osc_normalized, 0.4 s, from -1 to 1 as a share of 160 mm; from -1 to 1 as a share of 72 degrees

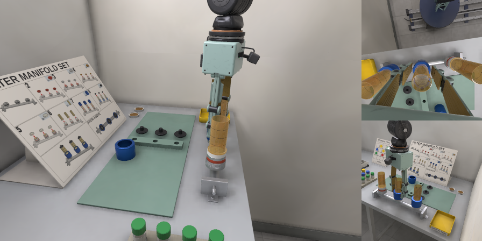R 551 -309 109, 0 0 -100, 29 96 0, 70. Camera 581 267 389, 13 -90 -43, -99 -15 2

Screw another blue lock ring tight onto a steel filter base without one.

[0.001, 0.000, -0.006, 0.000, 0.000, 0.362, 0.20]
